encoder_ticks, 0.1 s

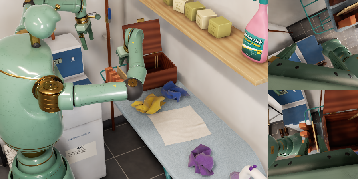R joints 97 19 -70 89 -111 97 -53, 510 31 1041, -3 50 -87, 100 6 0, 30. L joints 130 75 -104 125 136 -106 49, 418 311 1031, 14 -10 -98, -57 -82 0, 110. Torso joints 264. Base. Camera -112 -1460 2016, 33 74 -58, 91 -42 -1
3152,2266,1247,3066,781,3152,1450,30,3529,2897,870,3474,3595,838,2611,110,264,0,0,2048

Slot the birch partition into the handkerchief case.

3117,2259,1259,3068,777,3112,1461,27,3529,2897,870,3474,3595,838,2611,110,264,0,0,2048
